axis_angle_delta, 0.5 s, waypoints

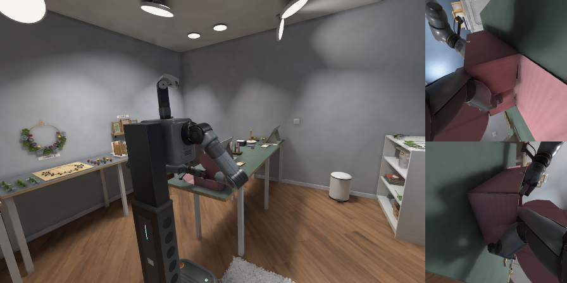R 508 -91 35, 73 -9 -67, 7 100 -6, 24, tips 17 26 123, 25 67 124, 6 67 124, -14 67 121. L 512 136 50, 89 -7 -45, 8 100 1, 0, tips 19 -40 123, 24 -54 125, 6 -51 125, -14 -43 57. Base. Camera -654 -731 649, 82 53 -20, 53 -84 -4

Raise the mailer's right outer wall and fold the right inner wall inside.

right position: -0.3 0.2 -0.4; rotation: 0.81 0.45 0.37 1.9; gripper: 1.9; thumb: 0.0 0.5 0.0; index: 0.0 -0.4 0.0; middle: 0.0 -0.5 0.0; ring: 0.1 -0.6 0.0
left position: 0.0 -0.1 0.1; rotation: -0.32 -0.91 -0.27 0.9; thumb: 0.3 -2.8 -1.4; index: -0.1 1.5 -0.8; middle: 0.0 1.5 -0.9; ring: 0.0 0.0 0.0
